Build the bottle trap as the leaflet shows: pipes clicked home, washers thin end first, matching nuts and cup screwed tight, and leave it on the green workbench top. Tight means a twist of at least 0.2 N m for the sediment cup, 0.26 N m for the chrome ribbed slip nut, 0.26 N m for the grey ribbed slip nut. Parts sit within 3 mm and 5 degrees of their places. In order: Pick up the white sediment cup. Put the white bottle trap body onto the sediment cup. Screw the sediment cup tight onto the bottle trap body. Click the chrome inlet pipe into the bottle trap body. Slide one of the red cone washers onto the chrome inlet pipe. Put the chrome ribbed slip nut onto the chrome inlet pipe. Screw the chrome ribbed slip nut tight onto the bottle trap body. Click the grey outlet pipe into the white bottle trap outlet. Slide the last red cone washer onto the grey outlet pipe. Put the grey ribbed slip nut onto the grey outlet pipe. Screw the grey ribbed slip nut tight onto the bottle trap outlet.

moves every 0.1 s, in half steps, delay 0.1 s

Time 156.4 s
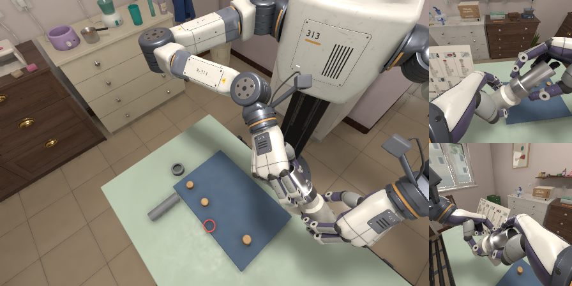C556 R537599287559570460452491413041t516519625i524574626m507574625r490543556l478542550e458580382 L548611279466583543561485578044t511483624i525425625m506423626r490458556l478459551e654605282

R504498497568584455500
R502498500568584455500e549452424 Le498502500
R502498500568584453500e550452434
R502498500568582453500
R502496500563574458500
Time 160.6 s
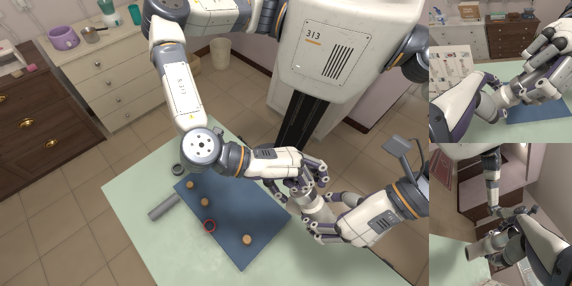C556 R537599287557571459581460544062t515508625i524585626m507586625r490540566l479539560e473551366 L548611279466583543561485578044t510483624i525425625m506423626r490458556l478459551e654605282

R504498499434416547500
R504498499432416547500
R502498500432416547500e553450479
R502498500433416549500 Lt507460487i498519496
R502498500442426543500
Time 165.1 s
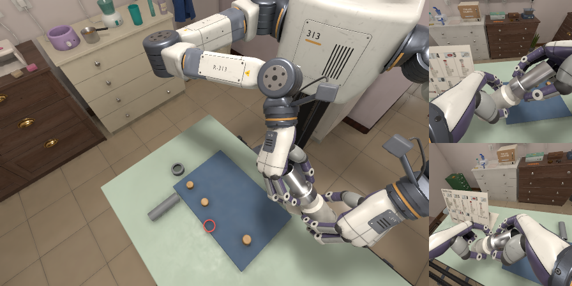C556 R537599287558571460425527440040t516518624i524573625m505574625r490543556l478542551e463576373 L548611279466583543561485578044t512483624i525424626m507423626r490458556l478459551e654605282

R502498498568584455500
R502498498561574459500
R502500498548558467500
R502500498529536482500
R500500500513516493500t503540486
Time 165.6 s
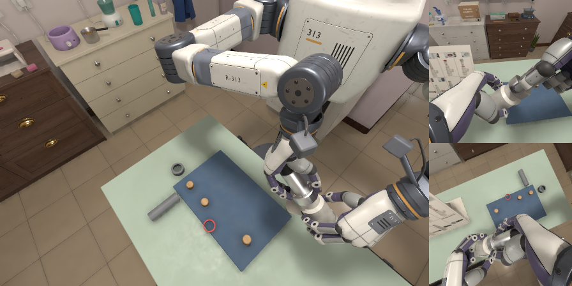C556 R538599286557572460428567516040t516518624i524573625m505574625r490543556l478542551e475571359 L548611279466583543561485578044t512483624i525424626m507423626r490458556l478459551e654605282

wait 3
Rt502527493i498486497m501487496
Rt500507499i500497499m500497499
Rt500498500i500502500m500501500
Rt500497500i500504500m499503500
Rt500493500i500506500m500506500r500500501l500500501
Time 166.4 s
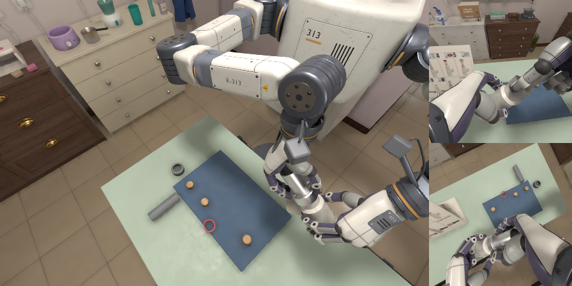C556 R538599287557572460428567519043t515516624i524574625m506575625r490543556l478542551e476571359 L548611279466583543561485578044t512483624i525424626m507423626r490458556l478459551e654605282

Rt500489500i500513500m500513500r500498504l500498504
Rt500492500i500509500m501511500r500497505l500499503
Rt500497500i499504500m501504500r500498506l500499504
R500498500496494503500t500501500
R500498500482478512500t500502500l501498504
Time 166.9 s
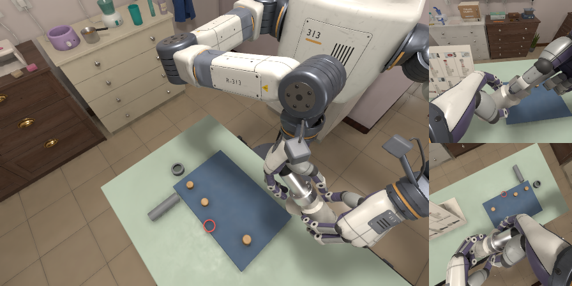C556 R538599287557572460428567519065t515506624i524586625m506587625r490540561l478541554e476571359 L548611279466583543561485578044t512483624i525424626m506423626r490458556l478459551e654605282

R500500500466460523500r500500502
R500502502450440535500r500500502l501499503e467496536
R500500502440424543500r500500502
R498498502434418547500r500500502
R498498500433416549500
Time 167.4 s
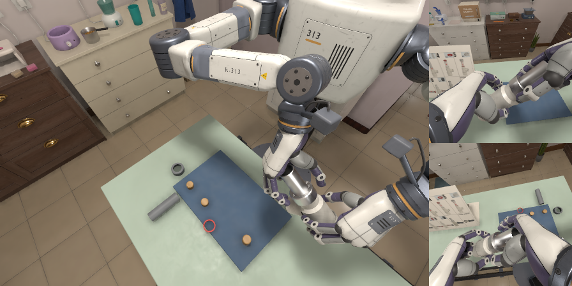C556 R538599286557572460418547468062t515508624i523585625m506585625r490540565l479539559e469570365 L548611279466583543561485578044t512483624i525424626m506423626r490458556l478459551e654605282

R500500500433416549500e451528570
R500500500432416547500
R500500502434416547500
R498500502434416547500e465514569
R500500500434416547500
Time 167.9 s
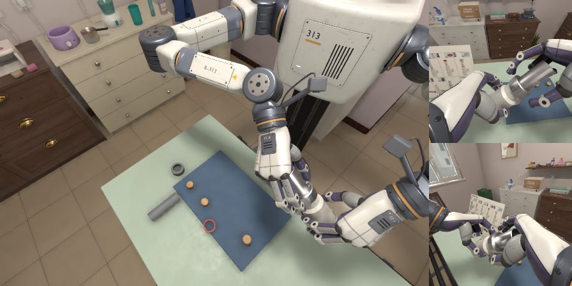C556 R538599286556572460460481410062t515508624i523585625m506585625r490540566l479539559e458578382 L548611279466583543561485578044t512483624i525424626m506423626r490458556l478459551e654605282

R500500498434418545500
R500498498434418545500
R497496496435420542500e523394475
R496496499436418544500
R498502500437416548500
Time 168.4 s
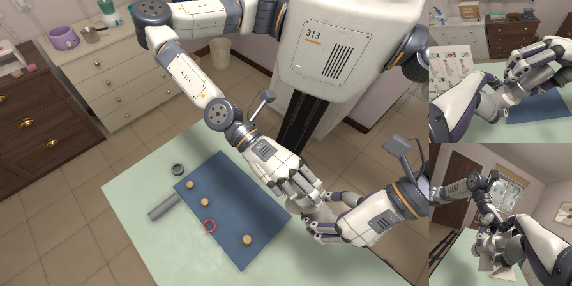C556 R538599286556571459546431444062t515508624i523585625m506585625r490540566l479539559e459559384 L548611279466583543561485578044t512483624i525424626m506423626r490458556l478459551e654605282

R498500500437416548500
R498500500435414548500
R500500498437416548500 Lt505460487i497520495
R502498498435416548500
R502498498435416548500
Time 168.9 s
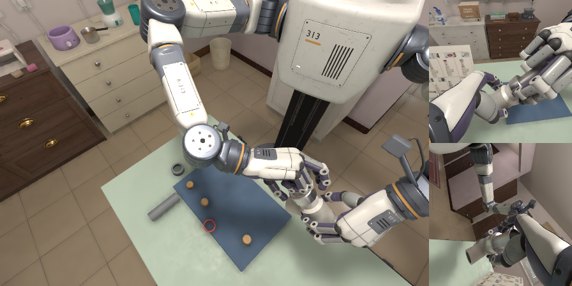C556 R538600287556572459582448522062t515508624i523585625m506585625r490540566l479539559e467555372 L548611279466583543561485578044t512483624i525424626m506423626r490458556l478459551e654605282

R502498498435416548500e562470444
R502498498435414548500
R502498498435414548500
R504498497435416548500
R504496497434418547500e542444493
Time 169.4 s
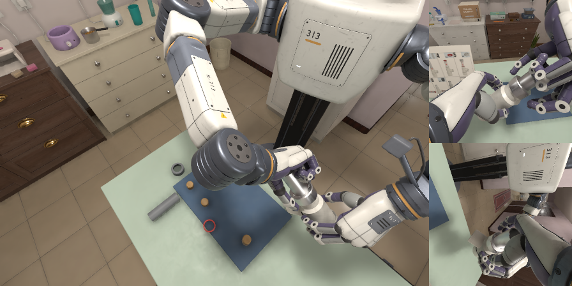C556 R538600287557572460547512587062t515508624i523585625m506585625r490540566l479539559e481548360 L548611279466583543561485578044t512483624i525424626m506423626r490458556l478459551e654605282

R502496500445430540500
R500498500460448531500t500506500i500494500m500494500
R500500500477472517500t500512500i500488500m500488500
R500500500491488508500t500512500i500488500m500488500
Rt500511500i500488500m500488500
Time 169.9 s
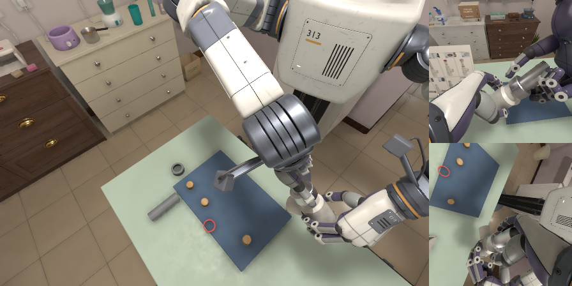C556 R538599287557572460489555583052t515513625i523580626m506580626r490540566l479539559e487538360 L548611279466583543561485578044t512483624i525424626m506423626r490458556l478459551e654605282

R502498500500500500500t500504499i500497499m500497499
R502498500t501521496i499492498m500492497r500501498l500500498
Rt503536489i498485496m499486494r500500497
Rt503539487i498482496m499482494l501500497
Rt504540486i498479495m499479493r500500497
